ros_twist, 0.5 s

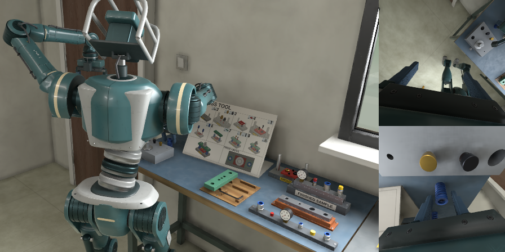R 585 -49 844, 39 -11 -92, 26 96 0, 45. L 365 269 1161, 0 0 -100, 0 -100 0, 110. Base. Camera -1137 -439 1597, 92 16 -36, 18 -98 5

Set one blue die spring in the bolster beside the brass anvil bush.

right_twist: {linear: {x: 0.000, y: 0.000, z: 0.000}, angular: {x: 0.00, y: 0.00, z: 0.00}}
right_gripper: {position: 0.001}
left_twist: {linear: {x: 0.000, y: 0.000, z: 0.000}, angular: {x: 0.00, y: 0.00, z: 0.00}}
left_gripper: {position: 0.110}
cmd_vel: {linear: {x: 0.000, y: 0.000}, angular: {z: 0.000}}
